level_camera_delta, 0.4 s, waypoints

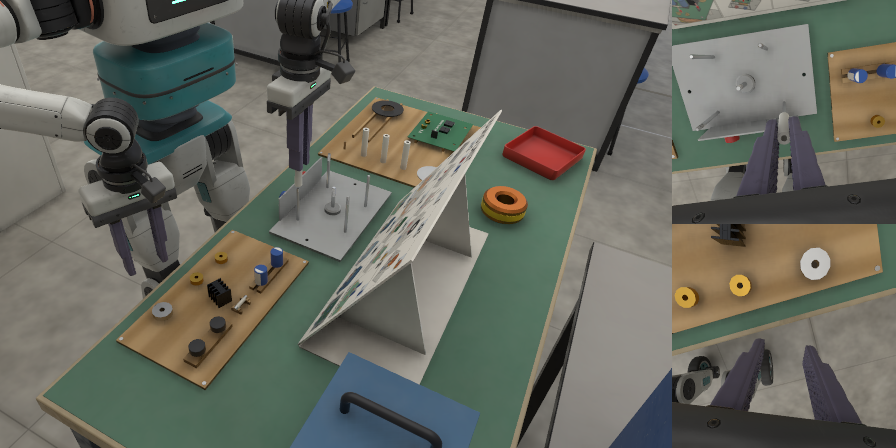R -289 651 647, 0 100 0, -79 0 -61, 45. L -38 541 804, 0 100 0, -46 0 -89, 13. Base. Camera 686, 3 65 76, 100 -5 0

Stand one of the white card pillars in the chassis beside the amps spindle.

R500500500 L500509500500500500487 B500500500
